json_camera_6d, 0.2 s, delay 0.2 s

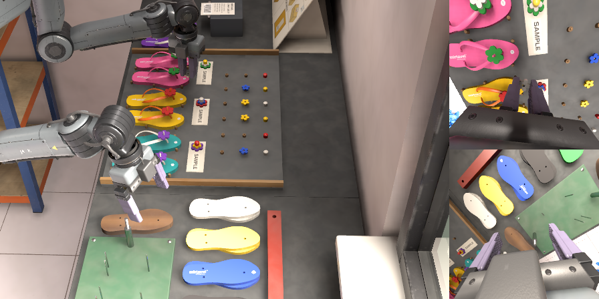R -166 109 1454, 26 74 63, -49 66 -57, 94. L -107 -231 1976, 1 73 68, 94 23 -26, 20. Base. Camera 2080, -1 -73 -69
{"right": {"position": [-0.166, 0.109, 1.454], "rotation": [0.832, 0.161, -0.530, -0.491, 0.657, -0.572], "gripper": 0.094}, "left": {"position": [-0.107, -0.231, 1.976], "rotation": [0.348, -0.646, 0.680, 0.937, 0.228, -0.263], "gripper": 0.020}, "base": [0.000, 0.000, 0.000]}

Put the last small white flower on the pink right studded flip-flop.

{"right": {"position": [-0.166, 0.108, 1.454], "rotation": [0.832, 0.161, -0.531, -0.492, 0.657, -0.572], "gripper": 0.094}, "left": {"position": [-0.148, -0.263, 2.015], "rotation": [0.347, -0.648, 0.678, 0.938, 0.229, -0.261], "gripper": 0.016}, "base": [0.000, 0.000, 0.000]}
